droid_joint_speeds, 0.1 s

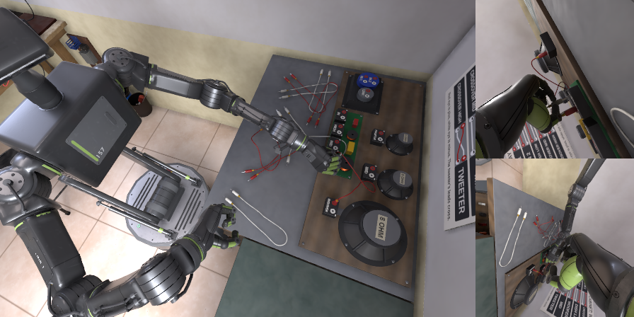R joints 68 35 -40 87 97 -78 -100, 576 -107 224, 68 35 -64, -54 83 -12, 10, tips 17 29 106, 18 65 107, 6 44 74, -10 40 66, -21 39 60. L joints 59 21 -48 51 22 -21 -52, 797 237 73, 82 48 -32, -49 87 4, 0, tips 18 -36 107, 19 -56 108, 7 -45 64, -10 -43 57, -21 -41 52. Torso joints 303. Base. Camera 668 -201 807, -24 40 -88, 93 36 -9

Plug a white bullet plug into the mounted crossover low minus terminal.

[0.00, 0.00, 0.00, 0.00, 0.00, 0.00, 0.00, 0.89, 0.000, 0.000, 0.000, 0.000, 0.000, 0.000, 0.000, 0.000, 0.000, 0.000, 0.000, 0.000, 0.000, 0.000, 0.000, -0.03, -0.04, 0.02, -0.06, -0.05, 0.05, 0.01, 1.00, 0.000, 0.000, 0.000, 0.000, 0.000, 0.000, 0.000, 0.000, 0.000, 0.000, 0.000, 0.000, 0.000, 0.000, 0.000, 0.000, 0.000, 0.000, 0.00]
